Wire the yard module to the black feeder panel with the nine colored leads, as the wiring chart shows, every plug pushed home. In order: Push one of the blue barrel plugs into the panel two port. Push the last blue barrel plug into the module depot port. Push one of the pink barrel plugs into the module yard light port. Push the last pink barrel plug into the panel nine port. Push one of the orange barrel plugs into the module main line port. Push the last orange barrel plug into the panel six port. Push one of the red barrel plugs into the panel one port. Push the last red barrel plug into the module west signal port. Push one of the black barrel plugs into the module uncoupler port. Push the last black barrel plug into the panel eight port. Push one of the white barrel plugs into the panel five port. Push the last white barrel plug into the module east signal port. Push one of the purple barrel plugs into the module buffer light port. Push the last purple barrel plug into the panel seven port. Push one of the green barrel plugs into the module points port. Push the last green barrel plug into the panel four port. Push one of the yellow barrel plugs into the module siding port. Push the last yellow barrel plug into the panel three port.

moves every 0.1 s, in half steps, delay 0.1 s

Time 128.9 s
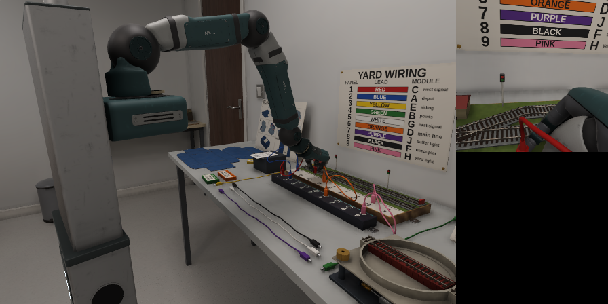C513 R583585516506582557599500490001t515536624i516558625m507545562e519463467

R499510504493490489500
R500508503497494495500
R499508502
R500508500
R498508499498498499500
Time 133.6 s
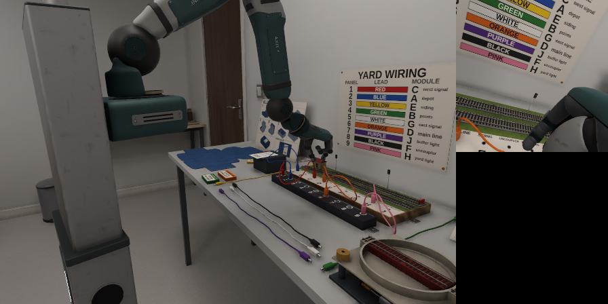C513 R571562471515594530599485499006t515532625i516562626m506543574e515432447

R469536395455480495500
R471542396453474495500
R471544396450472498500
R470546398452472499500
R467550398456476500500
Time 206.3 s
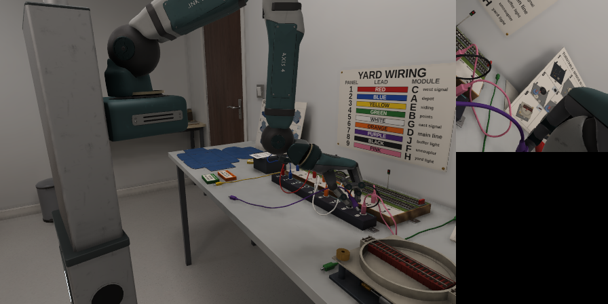C513 R574570411535592484594466505000t515536624i516558626m507544567e524442415

R543480501551534498500
R533486498551536498500
R527490496551536498500t501508497i501492497m500500499
R522496492548536498500t502509497i502491497
R518500491548536498500i501492498
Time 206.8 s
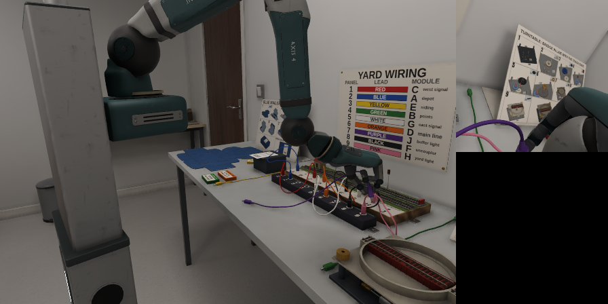C513 R584565412536592516588472461001t515536624i516558626m507545564e523439414

R523504498549536496500t502508498i501493498
R531508510551534498500t501507498i500494498
R548518536541522500500i501493497m500500501
R565530563528508500500i501494498
R572536579516494500500t501508498i501493498
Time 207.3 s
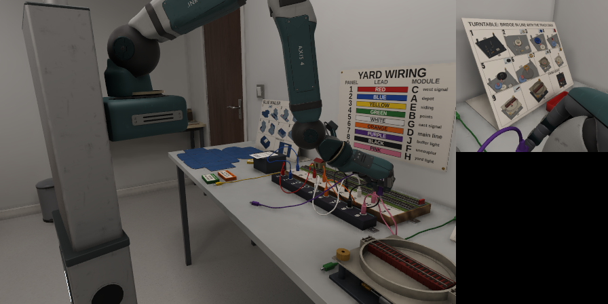C513 R593567416546579541571495430001t515536624i516558626m507545563e525443415

R573538585506488499500t501509498i501492498
R568538584500484500500i502491497m500500499
R564542580500486500500t502510497i502490497
R544548557498490499500
R520554526
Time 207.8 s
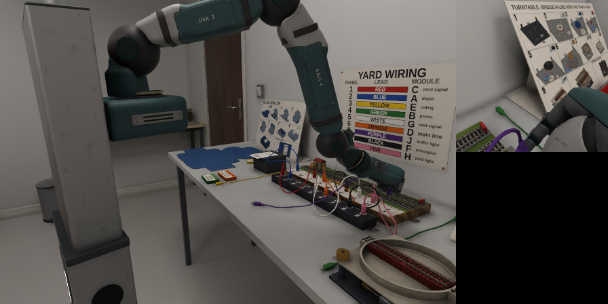C513 R609576436542576550577500436001t515536625i516558626m507545564e531458426

R503540505
R500516500500500500500t501508497i501491497
R498502499t500506499i500493498
Rt500504499i500494498m499500501
Rm499499503
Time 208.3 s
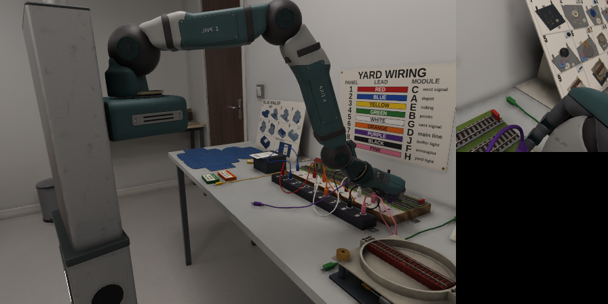C513 R614585441540575552579500438001t515536624i516558626m507545563e532467428

R500500500
R502502501498498499500m500499503
R503510503494496492500
R503516503490494490500
R500516503
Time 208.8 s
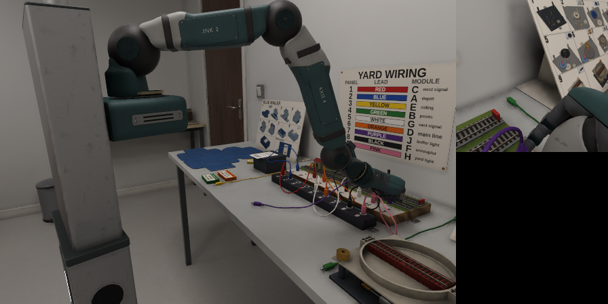C513 R614586441541576551579497439001t515535625i516558626m506543567e532468428

R499510502497498497500
R498508499
R500506500
Rt501506498
R500504500t500507498i501493498
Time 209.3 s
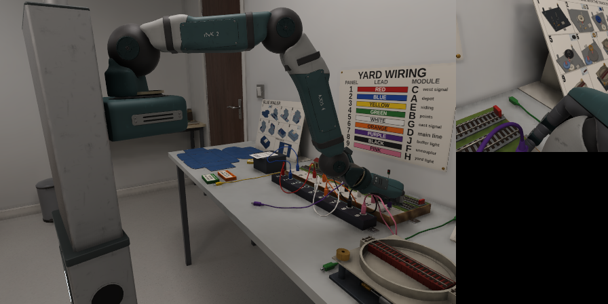C513 R614588441542576549581493442001t515535625i516558626m506543567e533472428

Rt500508498i501492498
Rt500509498m500501498
Rt501510497i502490497
Rm500500497
Rt501513496i502488496m500501498
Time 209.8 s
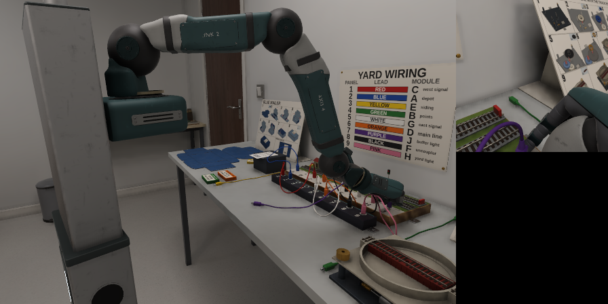C513 R614588441543576550581493442001t515535625i516558626m506544566e533472428

Rt501519493i503481492m500500499
R500504500t502522492i504478491m500501499
R500506500
R500508500
R500510500m500500499
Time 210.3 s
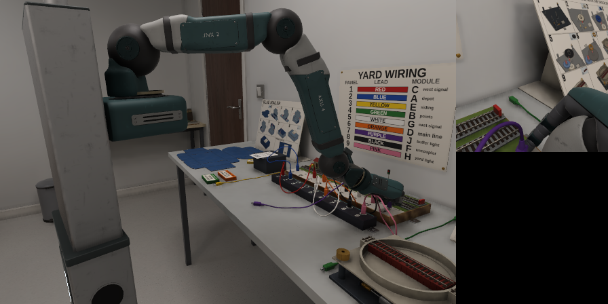C513 R614589441543576550581493441000t516536625i516557626m506545564e533472428

R500512500
R500514500
R499516502
R499518502
R497518500
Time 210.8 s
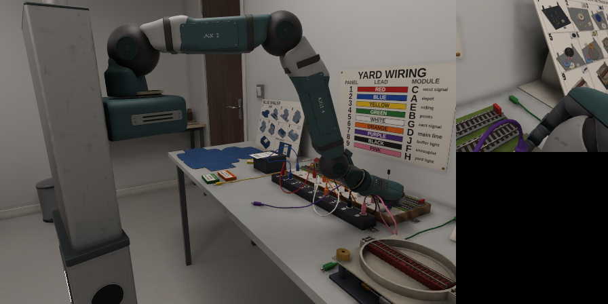C513 R614590441543575550581492441000t517536625i516557626m506545563e533473428

R497520500
R497522500
hold
hold
hold
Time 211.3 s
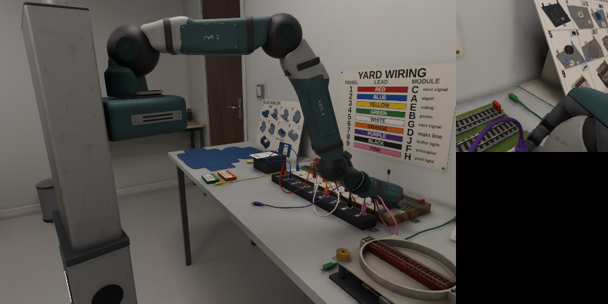C513 R614591441543575550581492441000t518536625i516557626m506545563e533474428

R500506503t500520492i504480491m500500501
R499498502t499512496i502489496m500499504
R497492497t498500499i500500499m500497506
R492484491500502500500t498496500i499504500m500499509
R481460476501504498500t499496500i500504500
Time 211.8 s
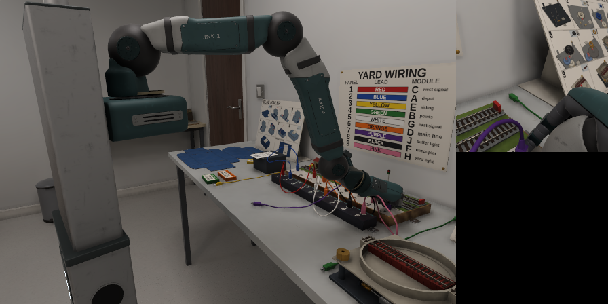C513 R613590441542576549581493441000t516535625i516558626m506544566e533473428

R468436463500506500500t499496500i500504500m500501505
R457416452500508500500t500498500i500502500
R449408446499508502500m500500502
R436410445490504502500t500501500
R421424451481496505500i500499500
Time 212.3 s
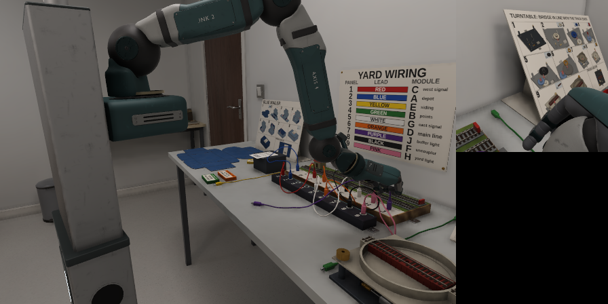C513 R605573431546576547577492437007t515531624i516562626m507544574e529454423

R406452470465482508500
R399480495456470510500
R402504526453460511500
R408520549456454510500
R413528563457452509500
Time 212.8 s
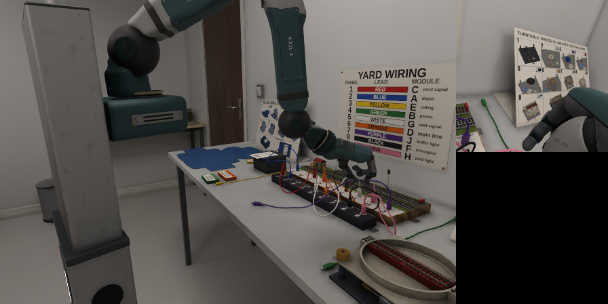C513 R581563425534590528588481456006t515532625i516561626m507544575e521436420

R416528566460450508500
R416528566461448507500
R417528564462448505500
R418528562463448504500
R421528562465446502500
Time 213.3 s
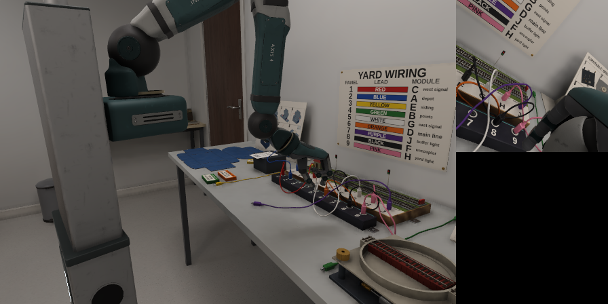C513 R560570438521597507598479502006t515532625i516561626m507544575e522437432

R421530562466444501500
R423530563467444499500
R426534569471444497500
R430540577474442497500
R433544585477442497500
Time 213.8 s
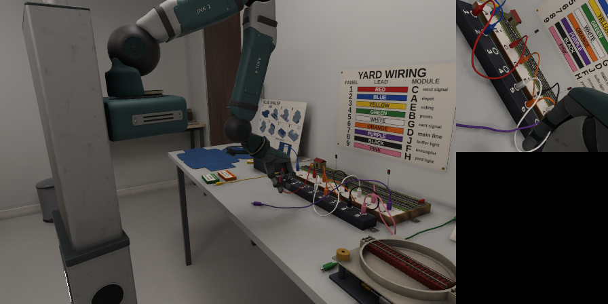C513 R538578454524596485580489558006t515532625i516561626m507544575e521444448

R441544586480444496500
R451538573485454496500
R461530554490466497500
R479516532496482499500
hold
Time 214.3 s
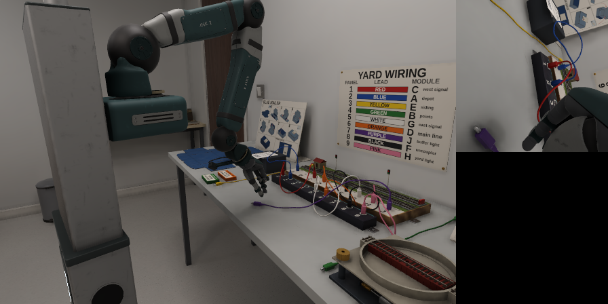C513 R525588472536591481547499588006t515532625i516561626m507544575e516454469

hold
R499500502
hold
hold
R492524504498494496500
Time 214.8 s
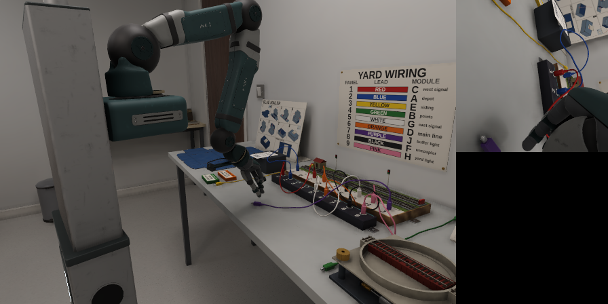C513 R524589474536591482545500589006t515532625i516561626m507544575e515454470

R487546507497488495500
R488550506497490495500
R495540503
R497522500
hold
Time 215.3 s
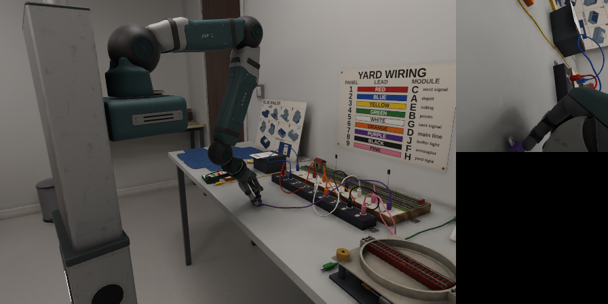C513 R522598475540590482539500592006t515532625i516561626m507544575e516465474

hold
hold
Ri500501500
Rt500504500i500496500
Rt501505500i501495500
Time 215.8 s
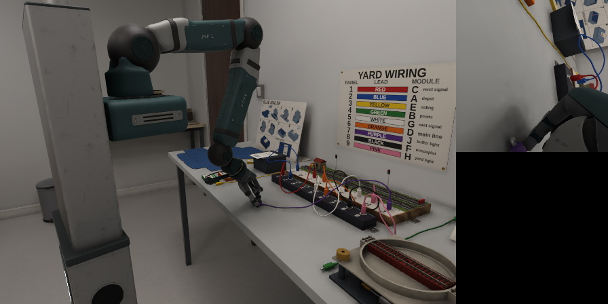C513 R522599475541590483539500592005t515532625i515562626m507544575e516466474

R500502500t501506500i501494500
Rt500503500i501493500
Rt500501499i501496499m500500499
R501502498505510509500
R504502498510524519500m500500498
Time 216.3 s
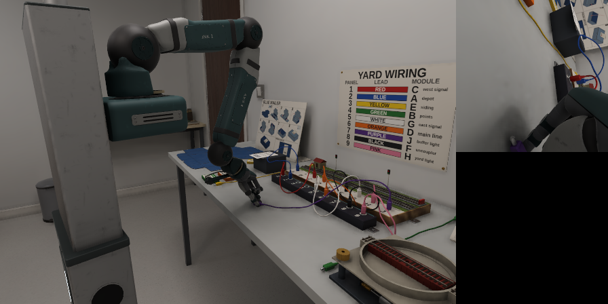C513 R522599476540590483540499592002t515535625i515559627m507544574e515466474

R505502497515534525500
R507502495517540530500
R507502495519544528500
R507502495521546525500
R505502494522546523500
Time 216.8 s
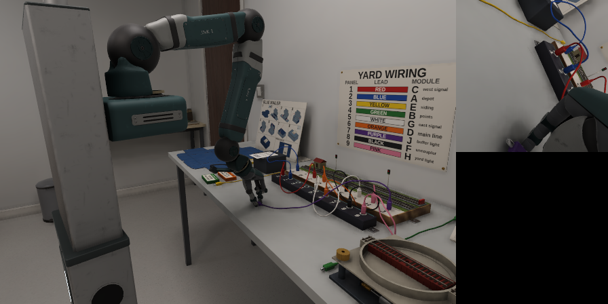C513 R522599476514598489568499574002t515534624i516559626m507544573e517461471

R506502492524546522500
R506502492526546519500
R503502493527546517500
R502502491530546514500
R502502491531546512500
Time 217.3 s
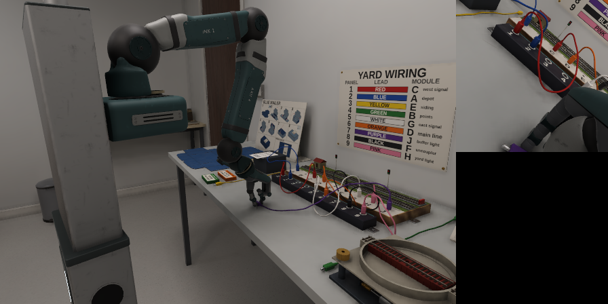C513 R522599475496599510592499540002t514534624i516558626m507544573e519462467

R500504490534544509500
R499504492535544508500
R499506492537542505500
R498506493538540500500
R496508492541538497500
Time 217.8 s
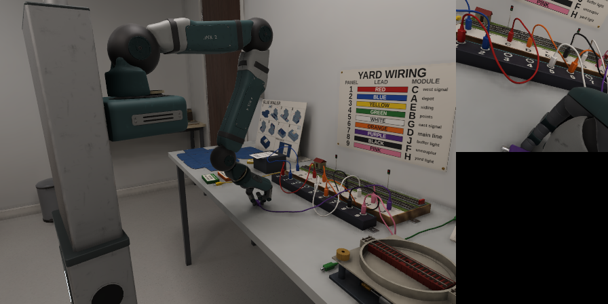C513 R522599474500591541600499501001t514535624i516559626m507544573e522469465

R496508492545536495500
R498510493546532494500
R498510493547528489500
R498510493547524487500
R495510493544520487500
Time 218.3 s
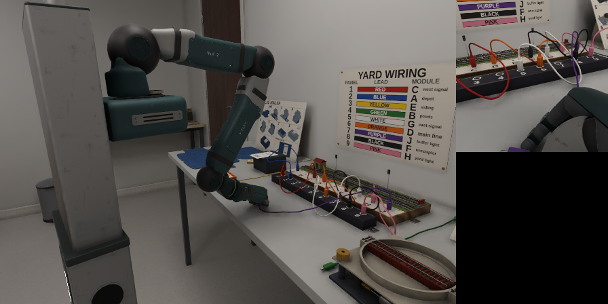C513 R522599474518571568597499475001t516535624i516559626m507544573e522487464

R497508495530512491500
R500504497514506496500
hold
hold
hold
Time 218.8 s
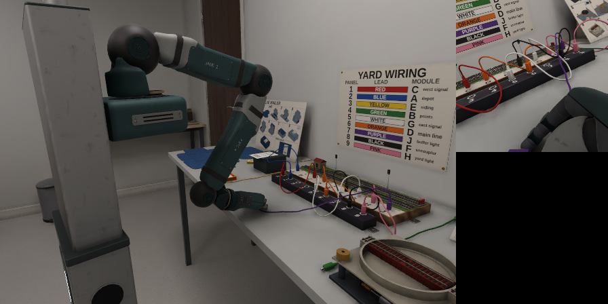C513 R522600474529553580594500466002t516534624i516559626m507544573e521500463

R503464500498500499500
R508428496493498497500t499506499i500495498m500500499
R524416489472494490500t501508498i501493497m500500497
R539424483454488483500t501509498i501492498
R548432479444482480500t501509497i501492497m500500497
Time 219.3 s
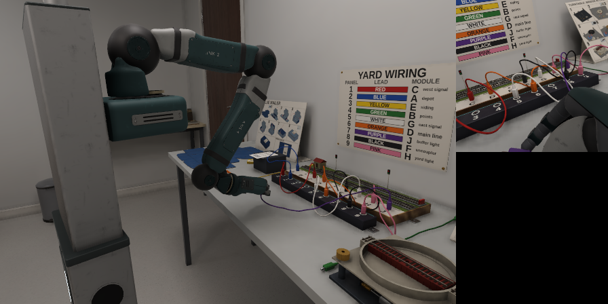C513 R525587472530562573595491469001t515535624i516558625m507544571e524487462

R550438479441480480500t501506498i501495498m500500497
R549442481441478483500t501504499i501496499m500500497
R545446483443476485500
R539452483442474486500
R535460485443470487500
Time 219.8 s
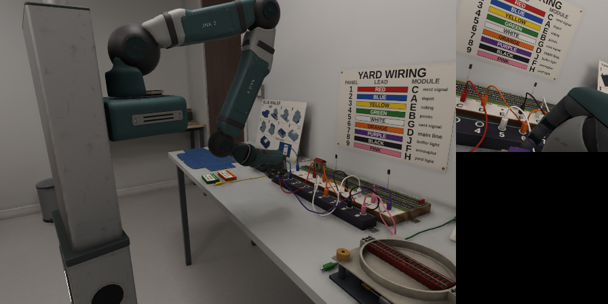C513 R538572466531587539594467500001t516535624i516559626m507544567e525457454

R530466491443468487500
R526472493446466487500
R521478494448466488500
R515486494448464488500
R511492499449462487500
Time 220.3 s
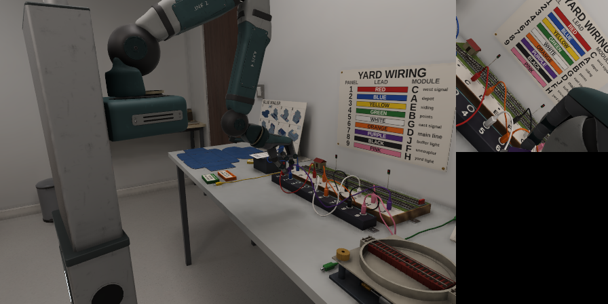C513 R545565462535594503584468544001t516535624i516558626m507544567e518438449

R508496499450462488500
R506498499450460488500
R510500500450460488500
R539512503455464489500
R571526504461472491500
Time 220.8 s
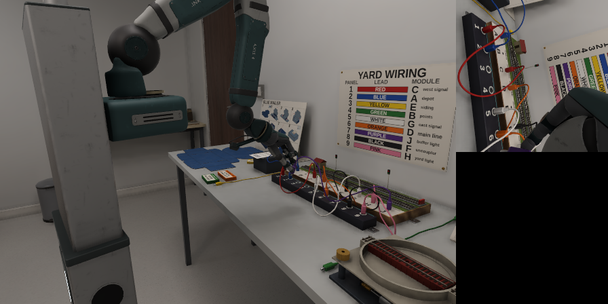C513 R548564460549584476558488580001t516535624i516558626m507544567e515433450

R600538507475486495500i500495498m500500501
R612542508488498498500t500506498i501494498
R613546510497504500500t500507498i501493498m500500499
R602550508500506500500t500508498i501493498m500501498
R565554506t500509497i501491497m500500497
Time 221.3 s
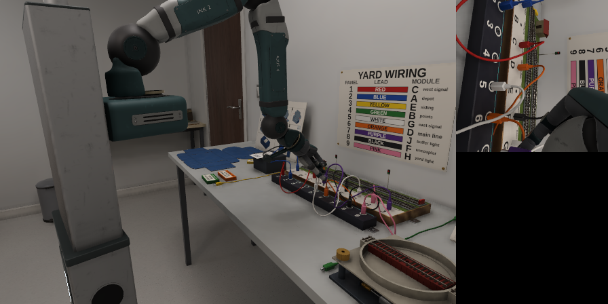C513 R575575462554578467552500585001t516535624i516558626m507544567e521443449

R525554505t500510497m500500497
R503534503i501490497m500500497
R499512502t500508498i501491498m500501498
Rt500505499i501494499m500501500
Ri501495498m500500502
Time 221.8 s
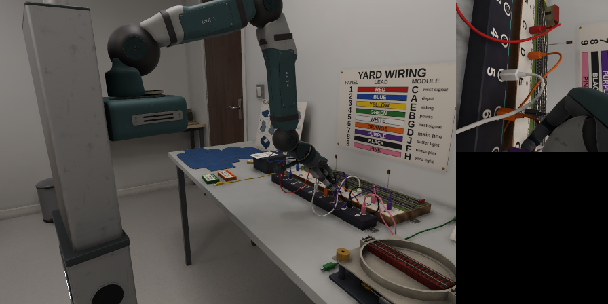C513 R581584462553578467553500585001t516536624i516558626m507545563e525453449

Ri501494498m500499503
R500502500501500498500m500499503
R507506495505504494500
R512510492509506489500
R509512492507506488500
